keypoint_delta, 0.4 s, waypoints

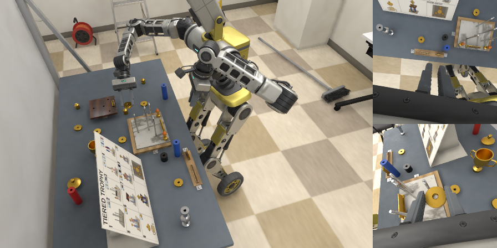R -322 921 1009, 13 65 -75, -98 0 -18, 37. L -4 701 769, -27 96 -5, -18 0 98, 13. Base. Camera 1106, -3 73 68, 100 4 0

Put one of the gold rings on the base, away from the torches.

R525496454506501507528501501 L500500500500500500500501500 B500500500
